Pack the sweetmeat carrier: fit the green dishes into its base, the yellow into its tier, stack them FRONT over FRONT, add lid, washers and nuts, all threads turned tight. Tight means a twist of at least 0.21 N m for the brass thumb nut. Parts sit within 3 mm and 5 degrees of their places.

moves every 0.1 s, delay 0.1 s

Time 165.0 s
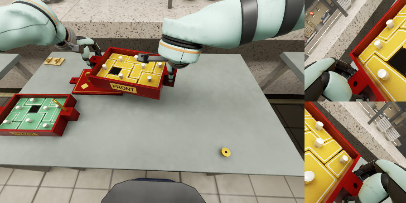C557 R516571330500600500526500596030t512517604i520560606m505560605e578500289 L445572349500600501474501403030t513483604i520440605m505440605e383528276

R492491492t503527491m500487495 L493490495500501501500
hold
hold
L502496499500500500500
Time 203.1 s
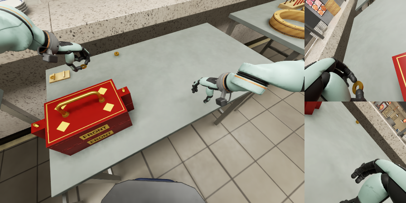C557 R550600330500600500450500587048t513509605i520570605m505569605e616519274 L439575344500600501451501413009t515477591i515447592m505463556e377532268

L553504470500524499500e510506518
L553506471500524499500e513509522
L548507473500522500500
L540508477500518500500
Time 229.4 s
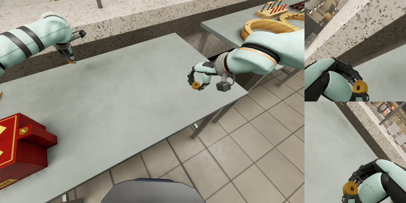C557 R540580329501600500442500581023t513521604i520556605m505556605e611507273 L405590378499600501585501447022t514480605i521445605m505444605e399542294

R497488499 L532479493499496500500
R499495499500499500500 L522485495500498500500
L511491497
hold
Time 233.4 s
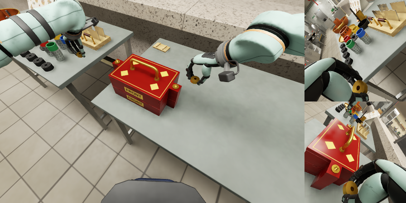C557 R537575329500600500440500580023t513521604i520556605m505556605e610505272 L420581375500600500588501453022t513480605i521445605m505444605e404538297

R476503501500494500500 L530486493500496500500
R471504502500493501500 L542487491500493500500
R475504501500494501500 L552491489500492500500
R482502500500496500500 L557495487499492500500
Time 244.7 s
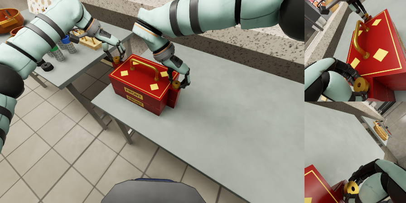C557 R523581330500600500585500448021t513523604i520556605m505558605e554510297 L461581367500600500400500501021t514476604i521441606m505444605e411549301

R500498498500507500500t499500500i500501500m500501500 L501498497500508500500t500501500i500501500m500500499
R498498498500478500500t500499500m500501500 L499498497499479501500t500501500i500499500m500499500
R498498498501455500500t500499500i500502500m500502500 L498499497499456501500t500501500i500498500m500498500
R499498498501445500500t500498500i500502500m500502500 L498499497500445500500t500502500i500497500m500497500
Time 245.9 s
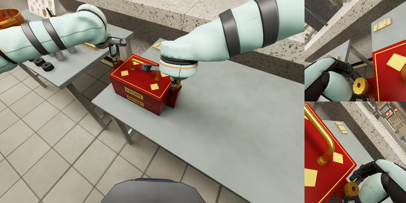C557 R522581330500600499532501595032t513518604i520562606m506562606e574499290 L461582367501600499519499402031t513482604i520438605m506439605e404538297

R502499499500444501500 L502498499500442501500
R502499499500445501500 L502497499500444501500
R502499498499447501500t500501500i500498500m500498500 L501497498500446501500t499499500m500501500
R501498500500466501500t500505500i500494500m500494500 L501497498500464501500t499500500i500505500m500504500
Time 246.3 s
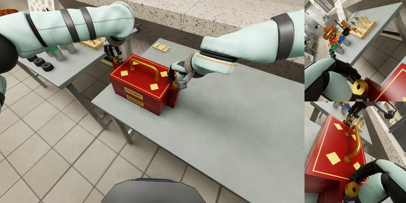C557 R522582329501600499448501586032t512517604i520562606m506562606e594504284 L461582367501600500587499450032t513483604i520438605m505438605e422530304

R500497502501491502500i500494500m500499500 L500497498500490501500
R499499500499519500500t500504500i500494499 L498499498499518500500i500505500m500504500
R498499499499543500500t500499500i499498499m500498499 L498499498499542500500i500505500m500504500
R498498500500555500500t501503499i499497499m500494498 L498499498500554500500i499500500m500504500
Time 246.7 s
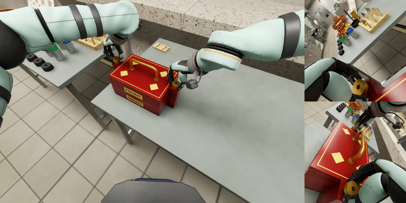C557 R522582329500600499450501586025t512521604i521557606m506561606e596505283 L461582366500600499587500450027t512482604i520443605m505443605e427528305

R499498500500558500500t501509498i499495499m499492498 L499498499500557499500m500504500
R500499500501558499500t502514497i499493499m499491498 L500498499500557499500t500499500i500502500m500500501
R501499500501558499500m499492498 L500498499500557500500t501495499i500505499m500501499
R502499499500558499500i499494498m500491497 L501498499500557500500t501490498i500507498m500503498
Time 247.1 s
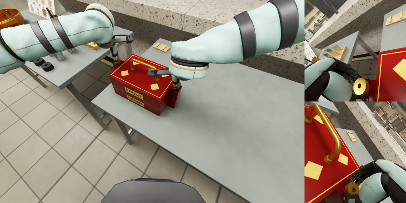C557 R522581330499600500533500594021t513523604i520554605m505558605e580500289 L461582366500600499518499402026t512482604i520442606m505445606e408537299

R502499499499557499500i499494498 L502499499500557499500t501486497i499510497m500506497
R502499498500557499500 L502498499500557499500t501489498
R502499497500558500500t500512497i499495499 L501498499500557499500
R502499497500558500500 L501498499500557499500
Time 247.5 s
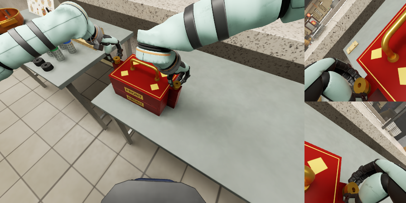C557 R523581331500600500594500535021t513523604i520554605m506558605e561502293 L461582367499600499436499423022t513478604i521442605m505446604e399545293

R501499497499557500500 L502498498500557499500
R501499496499557500500 L502498497499557500500i498511498
R500499496500556500500t500510497m499493498 L502498497499556500500t500492498i498511498m500504499
R499499496499538500500t500505499i500498499m500497499 L501498496500539499500t500496499i499505499m500502499
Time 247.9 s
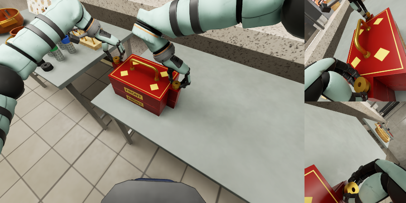C557 R523581330500600500587500451021t513523604i520555605m506558605e553509296 L461582367500600499400500498021t513477604i521441606m505446604e411549300

R499499497499511500500t500499500i500500499m501500500 L500498496501512500500t500501500i500500499m500501500
R497499497500482500500t500499500i500501500m500501500 L498498496500482501500i500498500m500499500
R497499497500458501500t500498500i500502500m500502500 L497498497500457501500t501501500i500498500m500498500
R498498497500446501500t499498500i500502500m500502500 L498498497500445501500t501502500i500498500m500498499
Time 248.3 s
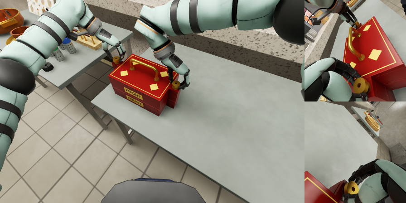C557 R523581330500600500587500450025t514521604i521557605m506559606e553512297 L461581367499600500400499500025t513479604i521440606m505443605e417549303

R499499498500443500500t499497500i499503500m500504500 L500499497500442500500t500503500i500497500m500499499
R500499500500443500500 L501499498501442499500
R501499500499443500500 L501499498501443499500
R501499499499444500500i500501500m500499500 L503498498501443499500
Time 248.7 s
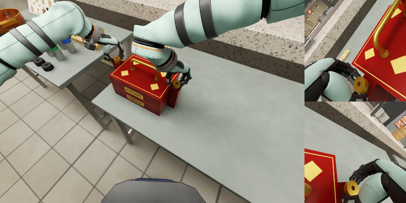C557 R522581331500600500594500534031t513518604i520560605m506563606e557503294 L461582367499600499435498424030t513481604i521437606m505441604e400547295

R501498498500444501500e539495493 L503498498501443499500t500501500i500501499m500498500
R501498498500444501500t500499500i500501500 L503498498501443500500
R501499498500444501500 L503498498500443500500i500501500m500498501e534481519
R501499498500445501500 L502497498500443500500
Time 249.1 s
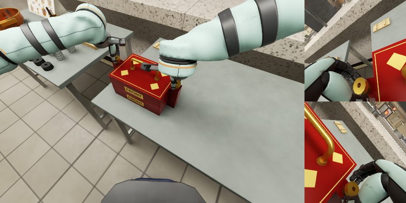C557 R522581330501600499533500594032t513518604i520561605m506562606e573499290 L461582366501600499517499401031t513482604i521438605m505440604e403539297

R502499498500445501500m499500500 L502498498500443501500i499501500
R502499499499444501500 L502498498500443502500
R502499499499444501500e531511489 L502498498500444501500
R501498500500461502500 L501497498500461501500
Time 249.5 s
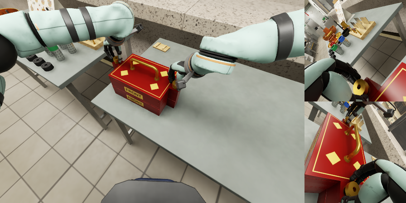C557 R522582329501600499450502586032t513517604i520562605m505562606e593503284 L461582367500600500586499450031t513482604i520438605m506439605e422530304

R500497501501485502500 L500497498500484501500
hold
Re497498501
L500499498500500500500m500499500
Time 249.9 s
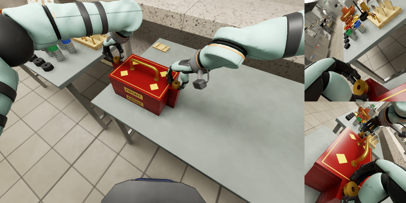C557 R522581329500600500430500572032t513517604i520562605m505562606e598505282 L461581366500600500596500472031t513483604i520438605m506439605e432527306

hold
hold
hold
R500499499500503500500t499504500i500496500m500495500 L500498499500503499500t500497500i500503500m500504500
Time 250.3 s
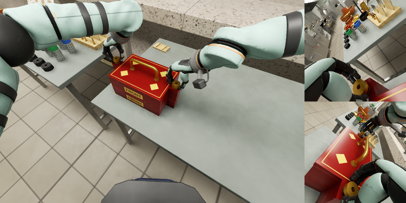C557 R522581330500600500431500572032t513517604i520562605m505562606e597504282 L462582366500600500596500473032t513483604i520438605m506438605e433527306

R501499499499509499500t499505500i500495500m500494500 L500497499500509499500t500496500i500504500m500505500
R500499499499528499500i500495500m500494500 L499498499500528499500i500504500m500505500
R499499499500547499500t500504500i500499500m500499499 L498499499500547500500t500500501i500504500m500505500
R498498499501555499500t501500500i500498500m500498499 L498499498500555500500t500502500i500504500m500500499
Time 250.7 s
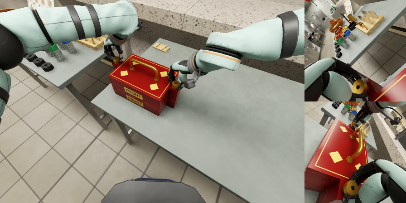C557 R522582330500600498455502589025t512521605i520558606m505558606e595503283 L462581367501600499583499444025t513480604i520442605m505442606e426529305

R498498500501557499500t502505499i499496499m500496499 L499498499500557499500t500498500i500501500m500501500
R499498501501558499500t503511497i499494498m500494498 L499498499500557499500t500492498i500503499m500504498
R501498500501558499500t502515496i499494498m500492497 L500499499501557500500t501487497i499506498m500507498
R501498499501557499500 L500499500501557500500t500487497i499507498
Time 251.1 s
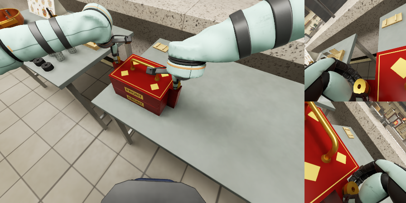C557 R523582330500600499549501587022t513522604i520555605m505557605e572498290 L462581367500600499501499400023t514479604i520442605m505444605e403540297

R501498499501557499500t501514496m500493498 L500498500500557499500i499508498m500507498
R502498500500557499500 L500498500500557499500
R502498499500557500500 L500498500500557499500
R502498499501556500500 L501499500500556500500t498488497
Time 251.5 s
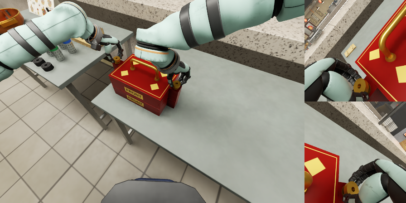C557 R523582331500600499596500528022t513522604i520555605m505557605e559501293 L461581367500600500431500427023t515479604i520442605m506444605e399545294

R502499499500556499500 L501498500500557500500
R501498499500556500500 L501498499499558499500
R501498498500551500500t501510497i500496499m500495498 L501499499499553499500t497492498i499507499m499505498
R501499498500529500500t500503499i500498499m500498499 L501498498500530500500t499498499i500503499m500502499
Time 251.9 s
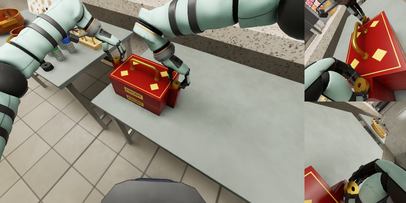C557 R523582331500600500584500445022t513523604i520556605m506558606e552510297 L462581367501600500400501505023t516478604i520441605m506444605e413549302

R501498499500502500500t500499500i499500500m500500499 L501498497500503501500t500501500i500501500m501500500
R499498498500473500500t500499500i500502500m500501500 L499498497499475501500t500501500i500499500m500499500
R499498498500452500500t501498500i500502500m500502500 L498499498499453501500t500502500i500498500m500498500
R499498498501444500500t500498500i500503500m500502500 L498499497500444500500t500503500i499498500m500498500
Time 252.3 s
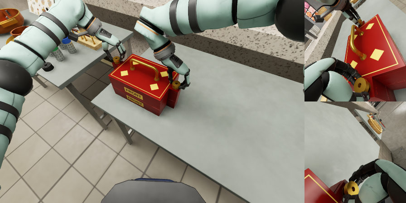C557 R523582330500600499590500456025t513520604i520557605m506559605e552510297 L461581367499600500400499494026t516479604i521439606m506442606e415549303

R500498499501443500500t500497500i500503500m500503500 L501498497500443499500i499498500m500498500e464489480
R501499499500444500500t500498500 L503498497499443499500
R502499499499444500500 L503499497499442499500
R501498499500444501500 L502499498500443500500t499500500i500501499m500498499
